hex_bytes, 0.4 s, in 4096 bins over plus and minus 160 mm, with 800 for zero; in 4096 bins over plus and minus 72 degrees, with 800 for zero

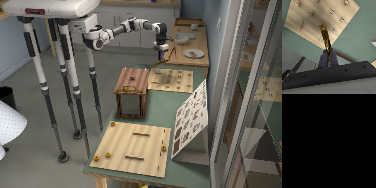R 131 730 1572, 1 100 0, 59 0 -80, 9. Base. Camera 965, -1 55 84, 100 1 0

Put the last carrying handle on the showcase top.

3B873A6698007F1A20FFD800800800
